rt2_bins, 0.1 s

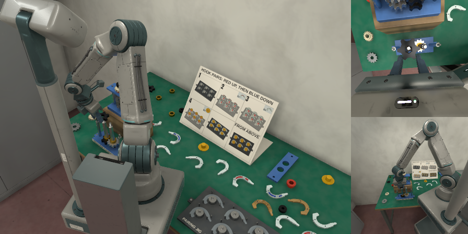R 324 307 1002, 25 -12 -96, -43 -90 0, 34. Base. Camera -633 -353 1971, 72 23 -66, 30 -95 -1

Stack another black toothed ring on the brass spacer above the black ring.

0 129 128 122 129 128 128 254 128 128 128
